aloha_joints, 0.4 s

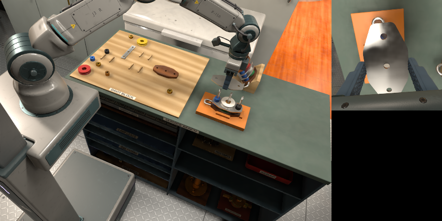R joints 40 59 -30 63 28 65 22, 445 -536 963, 0 0 -100, 100 -2 0, 64. Torso joints 586. Base. Camera -315 -535 1585, 62 20 -76, 38 -92 7
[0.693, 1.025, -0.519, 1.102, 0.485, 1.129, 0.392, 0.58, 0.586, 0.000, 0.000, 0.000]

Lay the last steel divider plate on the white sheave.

[0.757, 1.082, -0.509, 1.030, 0.489, 1.136, 0.363, 0.49, 0.586, 0.000, 0.000, 0.000]
